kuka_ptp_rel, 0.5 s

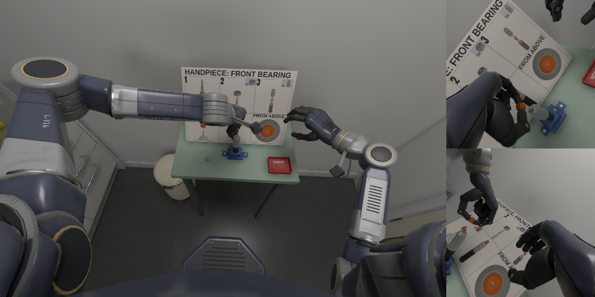R joints 84 17 -63 98 88 -67 -69, 495 -204 203, 49 48 -73, 51 52 69, 39, tips 15 19 124, 21 74 126, 4 74 125, -12 75 122, -27 77 109. L joints 19 86 -107 95 49 -54 68, 501 -23 161, 0 0 -100, -90 43 0, 2, tips 18 -34 106, 19 -58 108, 6 -44 63, -10 -42 56, -22 -42 51. Torso joints 696. Base. Head 3 58. Camera 102 1 692, 52 3 -85, 5 -100 0

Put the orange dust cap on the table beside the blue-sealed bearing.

R: PTP_REL {A1 -15.95, A2 9.43, A3 -5.43, A4 7.43, A5 -24.05, A6 4.46, A7 30.10}
R: GRIP(37.8)
R: SET_thumb({thumb_x 0.0, thumb_y -1.0, thumb_z 0.0})
L: PTP_REL {A1 13.01, A2 -5.01, A3 -8.33, A4 3.59, A5 -11.06, A6 9.53, A7 -1.65}
L: GRIP(0.0)
L: SET_thumb({thumb_x 0.3, thumb_y 1.2, thumb_z 1.1})
L: SET_middle({middle_x 0.0, middle_y -1.0, middle_z 0.1})
L: SET_ring({ring_x -0.9, ring_y -0.8, ring_z 0.1})
